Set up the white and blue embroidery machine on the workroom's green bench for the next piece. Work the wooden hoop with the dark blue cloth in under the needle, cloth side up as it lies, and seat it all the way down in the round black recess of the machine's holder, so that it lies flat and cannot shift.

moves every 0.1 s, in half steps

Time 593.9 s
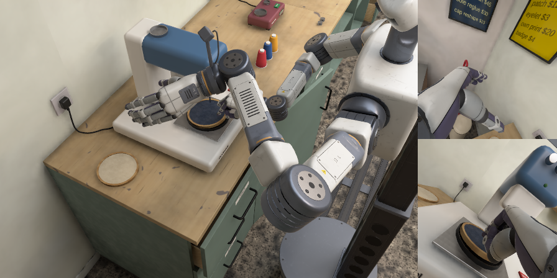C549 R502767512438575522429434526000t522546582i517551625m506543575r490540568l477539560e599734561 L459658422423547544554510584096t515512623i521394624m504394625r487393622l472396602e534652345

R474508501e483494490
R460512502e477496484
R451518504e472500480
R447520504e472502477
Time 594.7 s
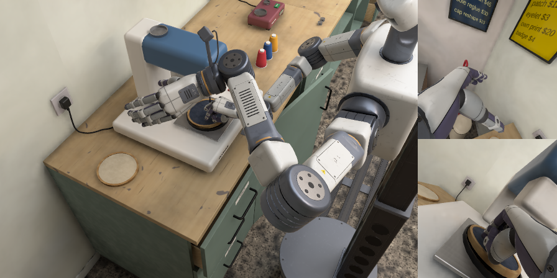C549 R490774513439576522429435526000t521544581i517548624m506544574r490540567l478539559e592734555 L459658422423547543554510584096t515512623i521394624m504394625r487393622l472396602e534652345

R500522500
R499522502
R497522501
R496524502
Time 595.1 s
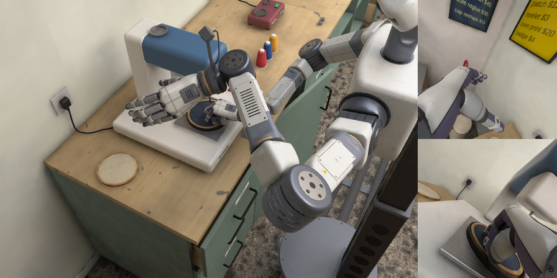C549 R490777512438575522430434526000t521544581i517549625m506544574r490540567l478539559e593736554 L459657422423547544554510584096t515512623i521394624m504394625r487393622l472396602e534652345

R496526502i500499500
Ri500499500
Ri500498499
R494524506i501496499
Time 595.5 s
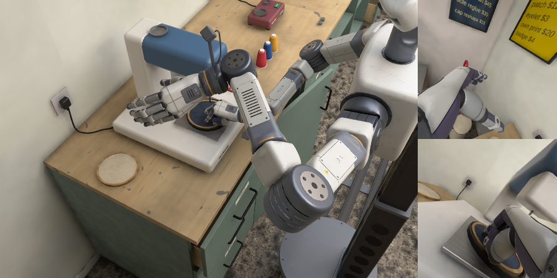C549 R490777512437575522430433526000t521544581i517551625m506544574r490540567l478539559e593736553 L460657422423547544554510584096t515512623i521394624m504394625r487393622l472396602e534652345

Ri501495499
hold
Ri501495498
R494522506i501495499
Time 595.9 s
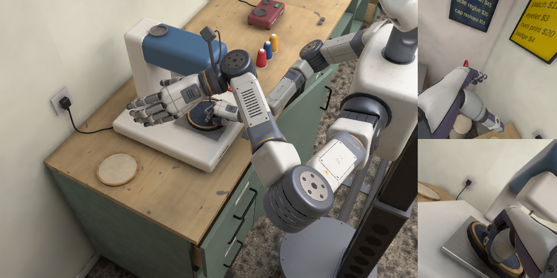C549 R490777512437574522430433526000t521544581i517551625m506544574r490540567l478539559e593736554 L460657421423547544554510584096t515512623i521394624m504394625r487393622l472396602e534652345

R495514504i501492497
R495502504
R495482504i501495498e493486508
R502464501i501496499e494480515
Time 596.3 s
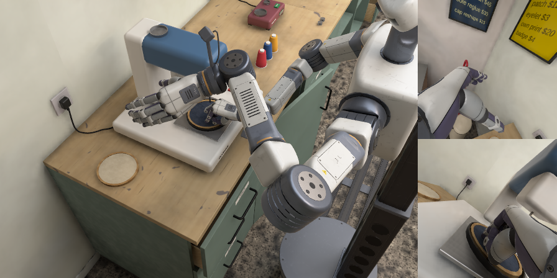C549 R490776513438575522429434526000t521544580i518546624m506544574r490540567l478539559e593735554 L459658422423547543554510584096t515512623i521394624m504394625r487393622l472396602e534652345

R530452492i501496499e506484522
R563452478i500501500e521496524
R588462472i499502501e532506521
R597470468i499501501e534510517
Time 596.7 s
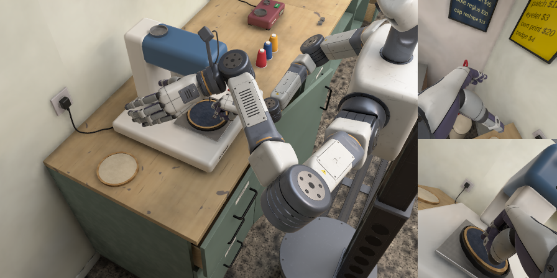C549 R497768510438576522429434526000t521544580i518544623m506544574r490540567l478539559e596734559 L459658422423547544554510584096t515512623i521394624m504394625r487393622l472396602e534652345

R599474467i499502501e536514514
R599476467i500503501e534516508
R589476470e530516503
R578482473e523514500
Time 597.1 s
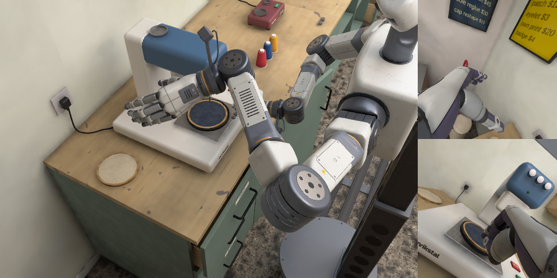C549 R517763503438576522429435526000t521544580i518547624m506544574r490540567l478539559e602736561 L459658422424547544554510584096t515512623i521394624m504394625r487393622l472396602e534652345

R557484482e515510497
R536492489e510508499
R516496496e504504498
hold
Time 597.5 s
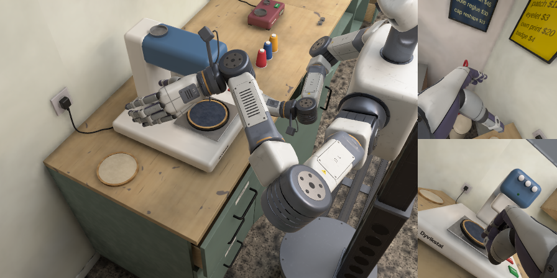C549 R526760501438575522429434526000t521544580i518548625m506544574r490540567l478539559e605738561 L459658422423547544554510584096t515512623i521394624m504394625r487393622l472396602e534652345

hold
hold
hold
Rt500500507i499509502m500500504
Rt498492529i499527504m499501520r500499513l500498506
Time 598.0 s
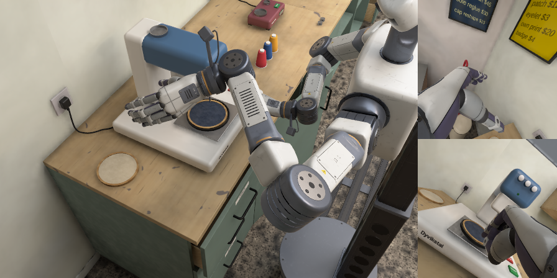C549 R526761501438575522429434526000t521544582i517550625m506544575r490540567l478539559e605738561 L459658422423547544554510584096t515512623i521394624m504394625r487393622l472396602e534652345

Rt496467542i501542503m498528544r499508537l500501527
Rt495449534i503547498m498554545r498544553l497525546
Rt497454515i504532495m499553528r498561541l493560537
Rt498472500i503516496m500537507r499552517l493559517
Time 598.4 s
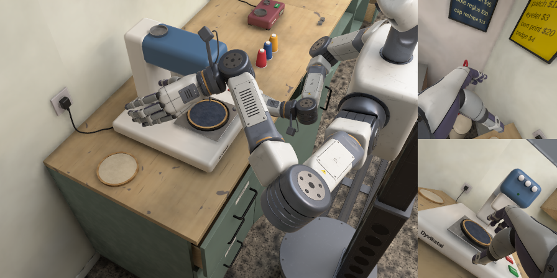C549 R526761501438576522429434526088t516495625i520601626m504595626r488587624l473577609e605738561 L459658422423547543554510584096t515512623i521394624m504394625r487393622l472396602e534652345

Rm500517500r500530500l498536499
Rr500513498l501513495
Rl501507496
Rt500499500l500506497
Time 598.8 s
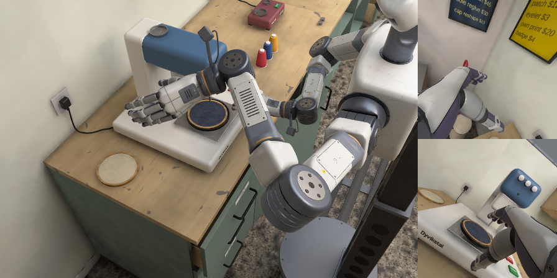C549 R526761501438575522429434526096t515488623i521605625m504606626r488606622l473600605e605738561 L459658422423547543554510584096t515512623i521394624m504394625r487393622l472396602e534652345

hold
hold
hold
hold
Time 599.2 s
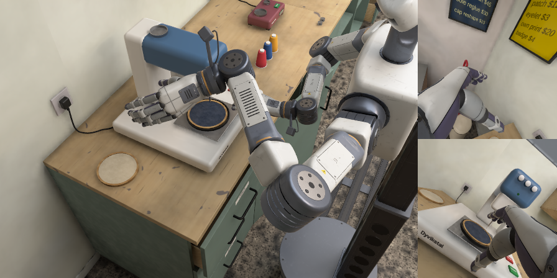C549 R526761501438575522429434526096t515488623i521605625m504606626r488607622l472604602e605738561 L459658422423547543554510584096t515512623i521394624m504394625r487393622l472396602e534652345

hold
hold
hold
hold
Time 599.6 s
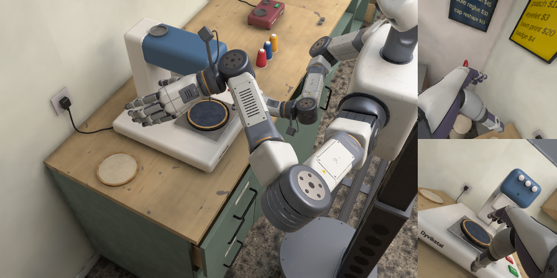C549 R526761501438575522429434526096t515488623i521605625m504606626r488607622l472604602e605738561 L459658422423547543554510584096t515512623i521394624m504394625r487393622l472396602e534652345

hold
hold
hold
hold
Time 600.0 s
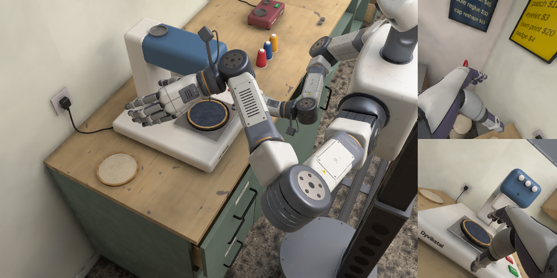C549 R526761501438575522429434526096t515488623i521605625m504606626r488607622l472604602e605738561 L459658422423547543554510584096t515512623i521394624m504394625r487393622l472396602e534652345

done
